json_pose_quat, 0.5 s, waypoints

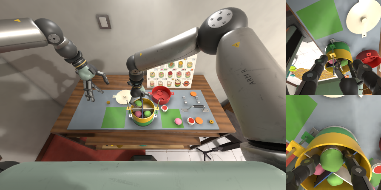R 498 33 148, -7 -1 -100, 70 -71 -5, 37, tips 0 -32 144, 23 93 137, 0 23 157, -23 93 137. L 509 237 282, -10 -36 -93, 90 -42 6, 45, tips 0 44 145, 23 -92 137, 0 -18 157, -23 -92 137. Base. Head 0 52. Camera 131 2 700, 61 0 -79, 0 -100 0
{"right": {"position": [0.498, 0.033, 0.148], "rotation": [0.010, -0.924, -0.380, 0.035], "gripper": 0.037, "thumb": [0.000, -0.032, 0.144], "index": [0.023, 0.093, 0.137], "middle": [0.000, 0.023, 0.157], "ring": [-0.023, 0.093, 0.137]}, "left": {"position": [0.509, 0.237, 0.282], "rotation": [0.128, 0.832, 0.521, -0.142], "gripper": 0.045, "thumb": [0.000, 0.044, 0.145], "index": [0.023, -0.092, 0.137], "middle": [0.000, -0.018, 0.157], "ring": [-0.023, -0.092, 0.137]}, "base": [0.000, 0.000, 0.000], "head": [-0.001, 0.907]}

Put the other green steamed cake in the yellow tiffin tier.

{"right": {"position": [0.498, 0.033, 0.136], "gripper": 0.023, "thumb": [0.000, -0.029, 0.144], "middle": [0.000, 0.016, 0.156]}, "left": {"position": [0.510, 0.237, 0.282], "thumb": [0.000, 0.045, 0.145]}, "head": [0.001, 0.907]}
